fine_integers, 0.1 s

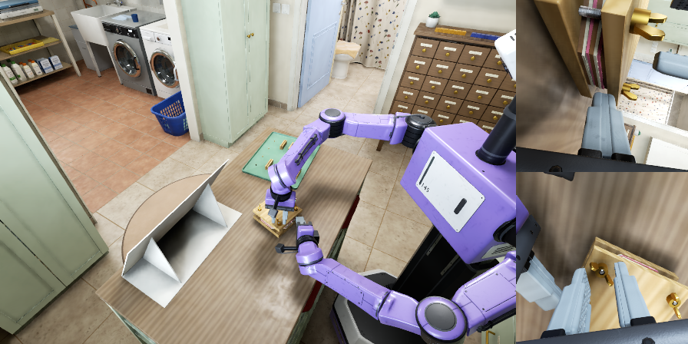R 579 -145 84, 0 0 -100, 94 -34 0, 27. L 497 -152 43, -17 -94 -29, -5 -29 96, 0. Base. Camera 771 449 868, -14 -73 -67, -98 20 -1
57948,-14520,8380,-25737,-17983,19,2744,49662,-15227,4294,18611,-1625,-1223,0,0,0,0

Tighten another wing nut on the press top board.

57947,-14526,7722,-25787,-18019,-80,2744,49673,-15228,4295,18612,-1625,-1223,1,2,2,3
